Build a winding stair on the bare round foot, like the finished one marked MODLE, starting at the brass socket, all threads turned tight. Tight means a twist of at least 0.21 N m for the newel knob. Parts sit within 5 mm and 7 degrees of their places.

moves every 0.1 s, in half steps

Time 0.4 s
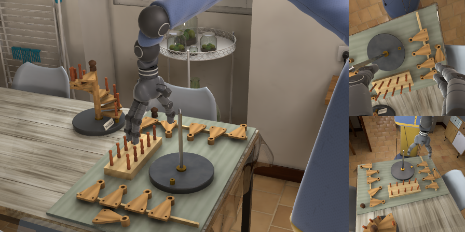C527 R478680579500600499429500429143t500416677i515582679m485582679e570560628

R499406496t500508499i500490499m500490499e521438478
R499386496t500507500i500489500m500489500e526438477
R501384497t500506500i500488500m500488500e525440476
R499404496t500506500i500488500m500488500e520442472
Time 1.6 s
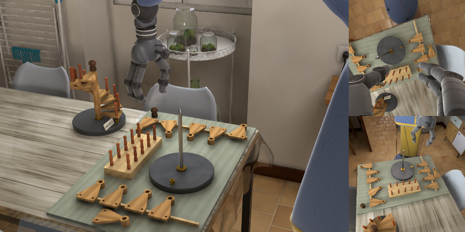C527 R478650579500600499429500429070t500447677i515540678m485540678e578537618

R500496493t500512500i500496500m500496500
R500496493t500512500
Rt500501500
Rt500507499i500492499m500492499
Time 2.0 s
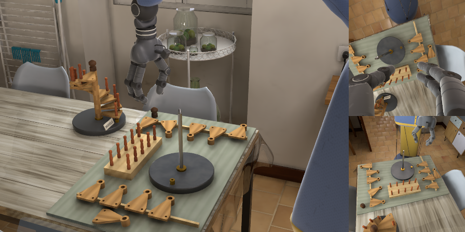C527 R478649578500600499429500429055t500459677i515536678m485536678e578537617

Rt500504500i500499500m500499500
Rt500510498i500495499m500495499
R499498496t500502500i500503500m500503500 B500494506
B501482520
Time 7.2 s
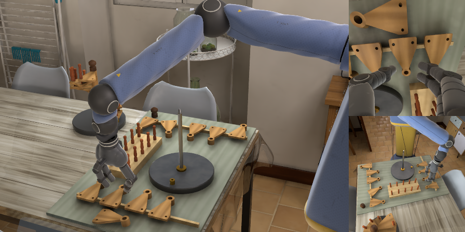C527 R447729571504598518415494552052t500462676i515537678m485537678e529600605

R501522494
R500524500502500499500
R500520500
R502512499500500500500
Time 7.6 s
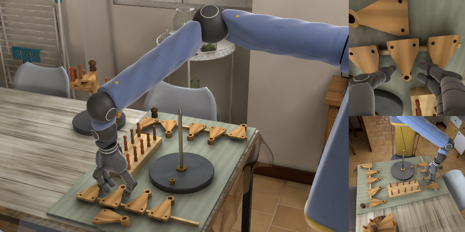C527 R447734571505598519415495552052t500462676i515537678m485537678e528604603

hold
hold
R501498497
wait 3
Rt500508500i500492500m500492500
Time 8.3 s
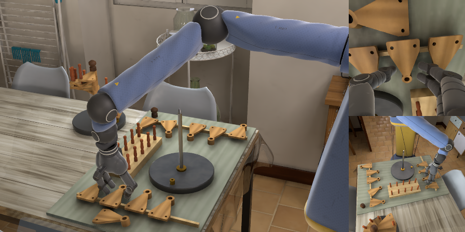C527 R447735571505598518415495552052t500462676i515537678m485537678e528604604

Rt500511500i500489500m500489500
Rt500511500i500489500m500489500
Rt500511500i500489500m500489500
Rt500511500i500489500m500489500
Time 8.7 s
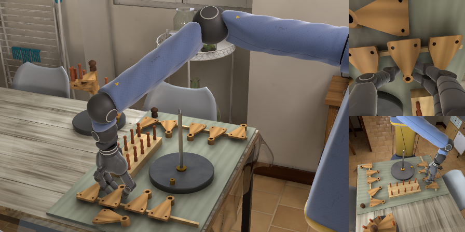C527 R447735571505598518415495552032t500472676i515527678m485526678e528604604

Rt500501500i500499500m500497501
Rt500503498i500498498m500500499
Rt500506497i500495497m500498498
Rt500508497i500493498
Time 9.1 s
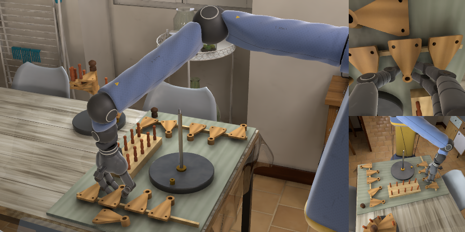C527 R447735571505598518415495552028t500474677i515526678m485523678e528604604

Ri500493498
R502488499t500508498i500492498m500496499
R502474499
R509450503500498500500e508466509
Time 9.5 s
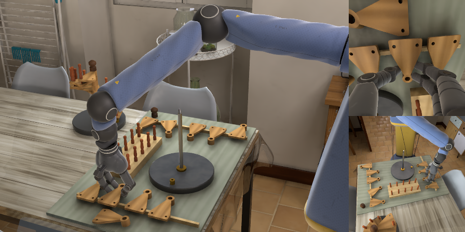C527 R447733571505598518415494552027t500475676i515526678m485523678e528603604

R523420516500496500500e520442525
R540398531500492500500e536428548
R558390542500486500500e554418567
R570388552499482498500e565412574
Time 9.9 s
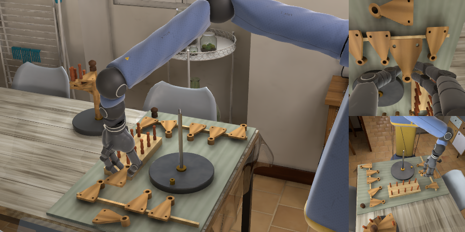C527 R454714576503598519412494547027t500475676i515526678m485522677e536587614

R575390556499480498500
R576392554499478498500
R577392556501478497500
R576392554499480496500e584424559
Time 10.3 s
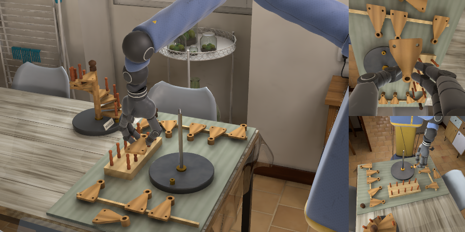C527 R470692588499598519406493532027t500475676i515526678m485522677e553570630

R576392554499480496500e589422553
R568398550501482497500e588416536
R556414539501488497500e574408509
R538434527501494497500e556410486
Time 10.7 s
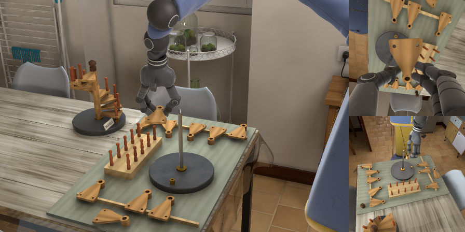C527 R485672598497598519402494520027t500475676i515526678m485522677e572551637

R523452516e539434483
R515470507e523468491
R508482504499500498500e511490502
R504490502
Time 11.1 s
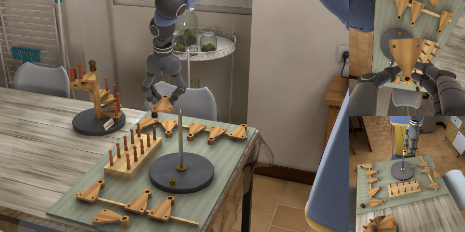C527 R488665601498598519402494519027t500475676i515526678m485522677e578541635

hold
hold
hold
hold
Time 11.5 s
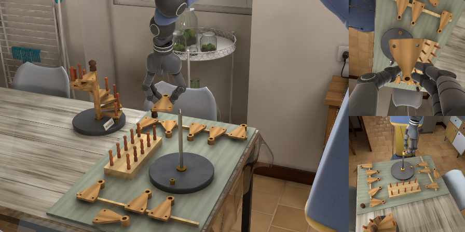C527 R489665601498598518402495519027t500475676i515526678m485522677e579541635

hold
hold
R499498496
hold
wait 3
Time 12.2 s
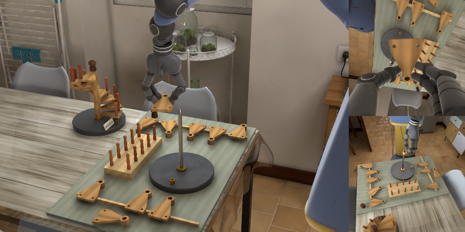C527 R488665601498598518402495519027t500475676i515526678m485522677e578541635

hold
hold
R513496491
R529498482
R548498472499500503500
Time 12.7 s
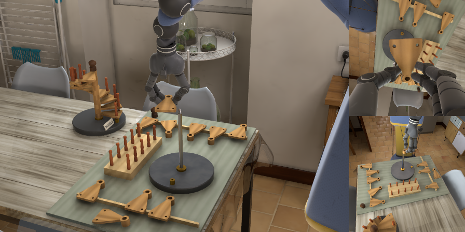C527 R492665599498598518402494519027t500475676i515526678m485522677e580541636

R557500466e526496516
R545510474e513502513
R526522482e500512510
R508528490e491520511
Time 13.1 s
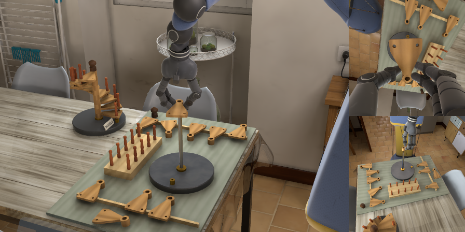C527 R500668594497598518402493519027t500475676i515526678m485522677e583541638

R501528494e490520510
R501520497e493516507
R503514498e495514506
R503510498e497512507
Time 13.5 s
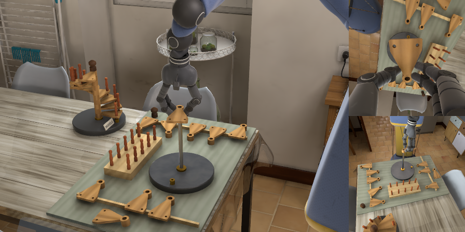C527 R500673594497598518402494519027t500475676i515526678m485522677e581544639

R501510497e496512508
Re496508505
hold
hold
hold
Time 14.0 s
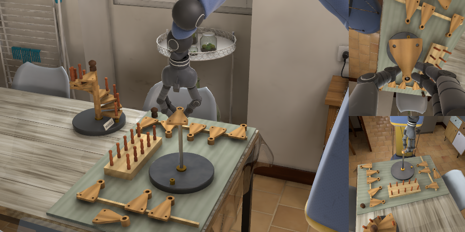C527 R500674594497598518402494519027t500475676i515526678m485522677e580544639

R501510497498500501500
R501524497
R499542498497500499500
R499554498e481536511
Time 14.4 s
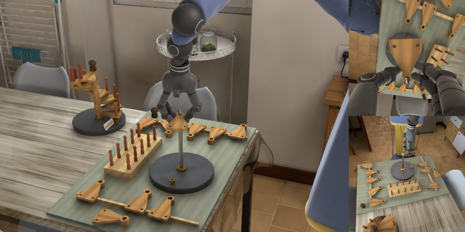C527 R500681595497599516402494520027t500475676i515526678m485522677e579548641

R501568497e475544510
R502574496e472550509
R501578497e471556510
R501578497e471556510
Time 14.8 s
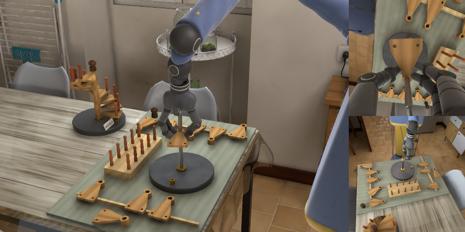C527 R500697595498599516402494520026t500475676i515526678m485522677e573557642

R501580497e471560510
R501580497e474558508
R501580497e473560506
R502578499e475558505
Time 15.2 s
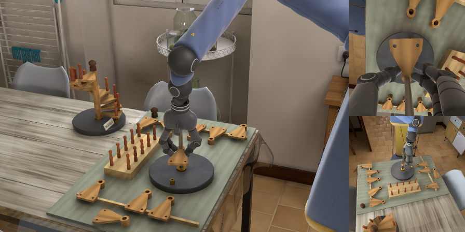C527 R500712595498599516402494520026t500475676i515526678m485522677e567569644

R501572497
R501564497i500491498m500498500e483572514
R501544497e492570520
R502526499e501552519
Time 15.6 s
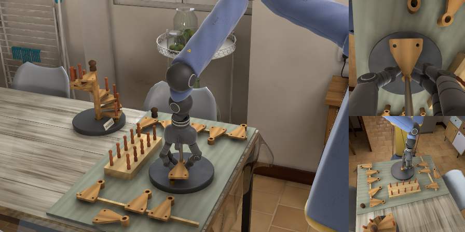C527 R500727595498599516402494520026t500475676i515526678m485522678e564582646

Re502528511
R501500497
hold
hold
R501498497
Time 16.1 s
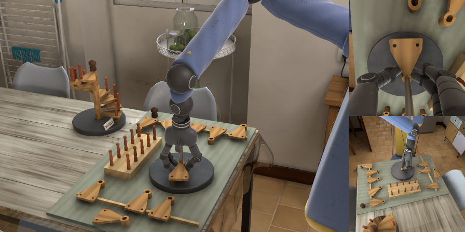C527 R500727595497599516402494520026t500475676i515526678m485522678e564585647

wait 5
Rt500503499i500496499m500499500
Rt500499500i500499500m500499500
Rt500498500i500501500m500502500
Rt500497500i500503500m500503500
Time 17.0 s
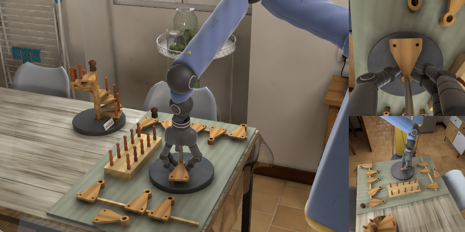C527 R500727594497599516402494520030t500473677i515527679m485523678e564585647

Rt500497500i500504500m500505500
Rt500493500i500508500m500509500
Rt500490500i500508500m500511500
Rm500509500
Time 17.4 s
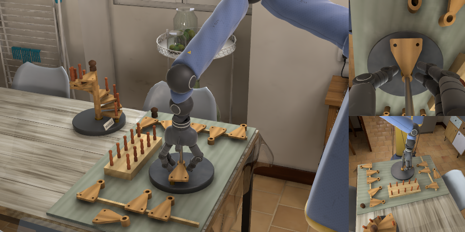C527 R500727594497599516402494520047t500465677i515535679m485533678e564585647

hold
hold
R501490497
R501476497
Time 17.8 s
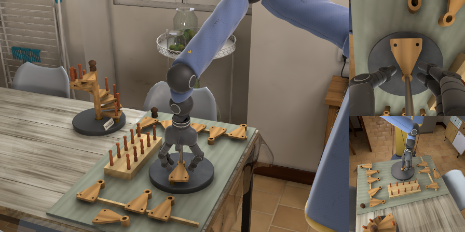C527 R500726594497599516402494520052t500462677i515537679m485536678e564584647

R499464498
R498456497
R484458491
R461470483502502499500
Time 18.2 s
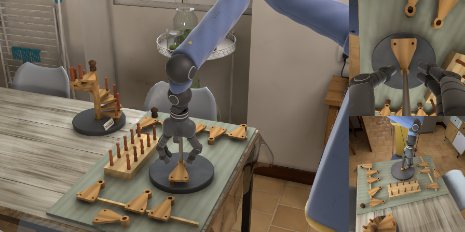C527 R499719594497599516402494520052t500462677i515537679m485536678e566580647

R430488475502508499500e453502457
R400498467500514500500e433516437
R380504463501518502500e423528427
R375510462501520502500e420536419
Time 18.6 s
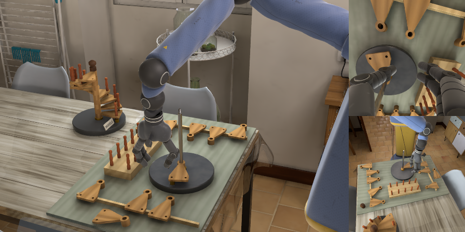C527 R476719588500599517405495530052t500462677i515537679m485536678e553582635

R374512465501520502500e421542413
R372514469501522502500e421550406
R371516472502522503500e425554401
R370518473502522503500e423560388
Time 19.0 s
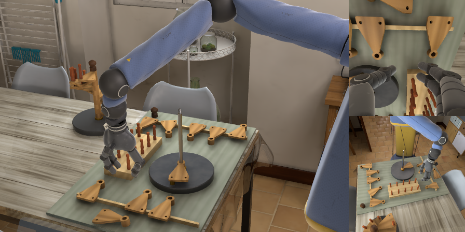C527 R452722583503599517410495543052t500462677i515537679m485536678e536591616

R382518477504518502500e435556387
R400518481502512503500
R426516488503508505500
R449512493
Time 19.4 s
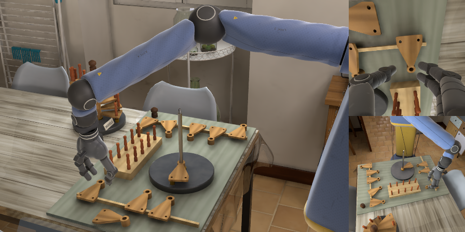C527 R429727579505598517415495553052t500462677i515537679m485536678e524601595

R472510498
R487508499
R496504501
hold
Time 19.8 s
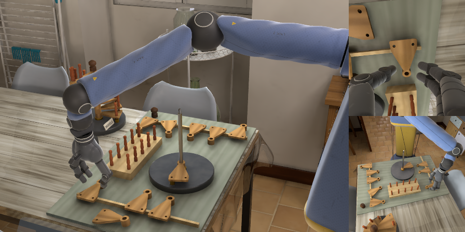C527 R426729579503598518415493553052t500462677i515537679m485536678e522605590

hold
R502496499500500500500
hold
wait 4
R504498502
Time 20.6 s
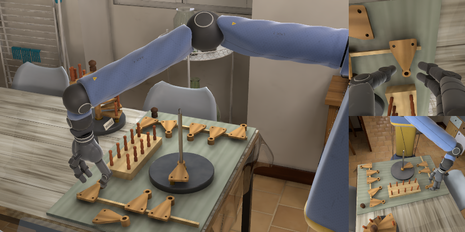C527 R426729579503598518415493552052t500462677i515537679m485536678e522605590

hold
hold
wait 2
R503498498
hold
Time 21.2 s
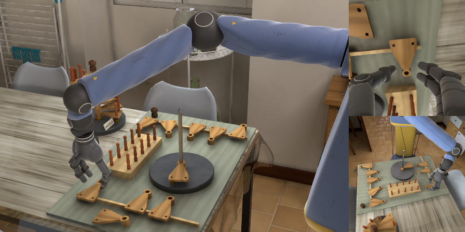C527 R427729580503598518415493552052t500462677i515537679m485536678e522605591

hold
R502496499
hold
R502498499
R502506499502500499500
R502514499501500497500
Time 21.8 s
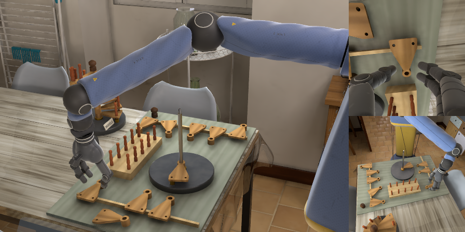C527 R427730580504598518415494552052t500462677i515537679m485536678e522605590

R501522497501500497500
R502526499
R502520499
R503512501
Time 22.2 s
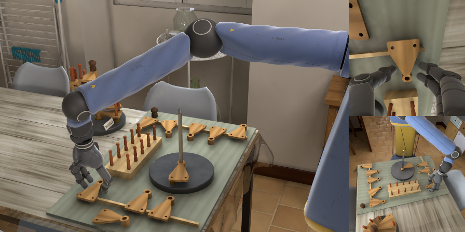C527 R427735580505598518415495553052t500462677i515537679m485536678e521610588

hold
hold
hold
Rt500509500i500491500m500491500
Rt500512500i500487500m500488500
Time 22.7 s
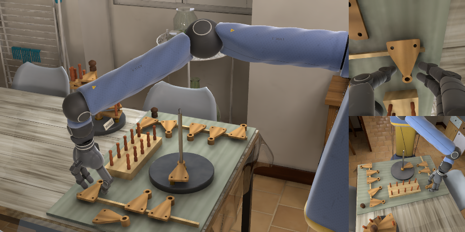C527 R427735580505598519415494552049t500463677i515535679m485535678e521610588

R502498499t500512500i500487500m500488500
Rt500512500i500487500m500488500
Rt500503500i500498499m500496500
Rt500503498i500496498m500500499
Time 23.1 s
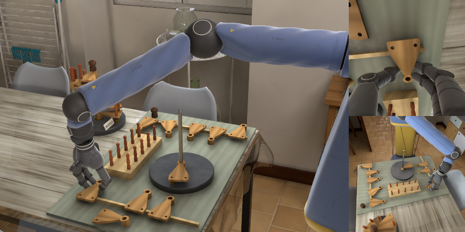C527 R427735580505598519415494552029t500473678i515525680m485523679e521610588

Rt500506497i500494497m500498498
Rt500505498i500494498m500500499
R502490499t500506498i500493498m500497499
R502476499
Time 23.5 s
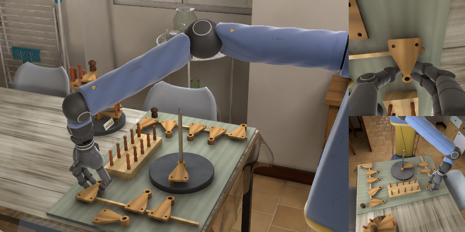C527 R427735580505598519415494552027t500474676i515525678m485523677e521610588

R510454500500498500500e505468507
R523430506500494500500m500498500e514444527
R545410515500486500500e530420557
R566404522500474500500t500507498i500492498m500497499e546408580
